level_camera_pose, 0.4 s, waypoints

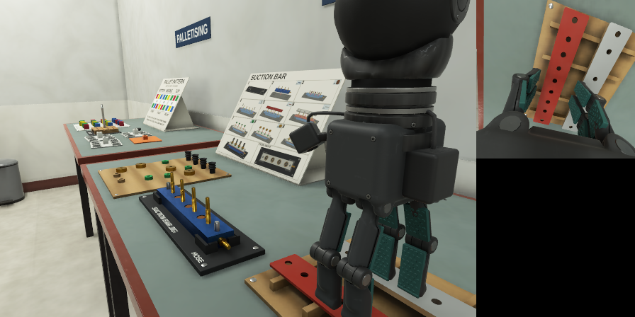R 117 179 251, 0 100 0, 86 0 51, 64. Camera 1019, -1 24 97, 100 2 0
R529545313500600500586500551064

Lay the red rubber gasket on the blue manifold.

R528551313
